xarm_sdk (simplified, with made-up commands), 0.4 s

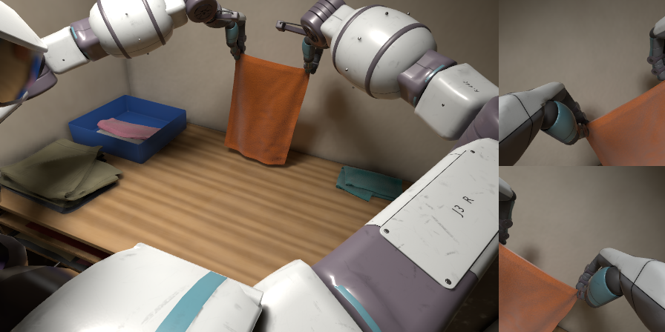R 939 -115 417, 37 8 -93, 93 3 37, 0, tips 21 56 152, 30 70 154, 6 57 153. L 939 121 420, 36 -8 -93, -93 3 -37, 0, tips 23 -47 154, 31 -64 155, 7 -59 154. Base. Camera 19 -249 683, 77 24 -58, 36 -93 9
right.set_servo_cartesian([938.7, -114.8, 417.0, 158.3, -3.6, 93.1])
right.set_gripper_position(0)
right.move_thumb(21.2, 56.1, 151.7)
right.move_index(30.0, 70.3, 154.4)
right.move_middle(6.3, 57.3, 152.7)
left.set_servo_cartesian([939.5, 121.3, 420.4, -158.4, -3.7, -93.1])
left.set_gripper_position(0)
left.move_thumb(22.6, -46.9, 153.8)
left.move_index(30.8, -64.3, 155.5)
left.move_middle(7.3, -58.8, 153.6)
base.move(0.0, 0.0, 0.0)

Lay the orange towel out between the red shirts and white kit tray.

right.set_servo_cartesian([923.8, -114.0, 390.6, 158.4, -3.6, 93.2])
right.move_thumb(26.0, 85.5, 136.9)
right.move_index(28.9, 48.3, 144.6)
right.move_middle(7.0, 48.9, 147.7)
left.set_servo_cartesian([925.4, 120.6, 396.0, -158.3, -3.7, -93.1])
left.set_gripper_position(1)
left.move_thumb(25.7, -84.0, 136.5)
left.move_index(27.9, -36.8, 142.6)
left.move_middle(7.1, -49.0, 147.5)
base.move(-0.1, -0.1, 0.0)
